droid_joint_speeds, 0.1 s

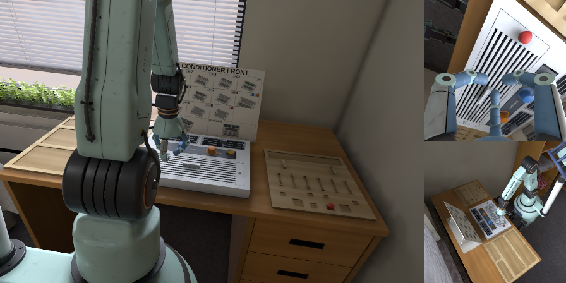R joints -2 7 136 0 27 1, 302 12 81, 0 1 -100, 100 1 0, 27, tips 0 -22 133, 18 11 132, -18 11 132. Torso joints 193. Base. Camera -325 -175 562, 84 7 -54, 13 -99 7

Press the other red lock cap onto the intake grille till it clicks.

[0.84, 0.05, -0.02, 0.34, -0.01, -1.13, 0.78, 0.000, 0.000, 0.000, 0.000, 0.000, 0.000, 0.000, 0.000, 0.000, 0.000, 0.000, 0.000, 0.00]
